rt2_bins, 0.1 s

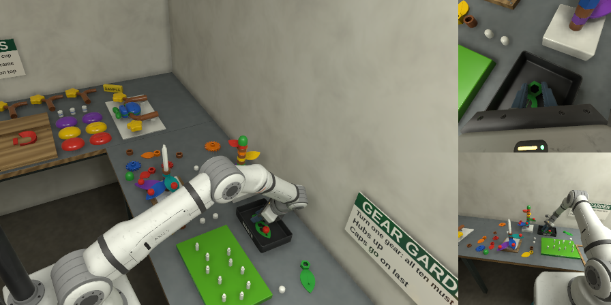R 683 105 26, -23 54 -81, 92 40 1, 28. Base. Camera 65 -543 1037, 46 63 -62, 83 -56 4

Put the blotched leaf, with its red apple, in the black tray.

0 128 128 128 128 128 128 149 128 128 128
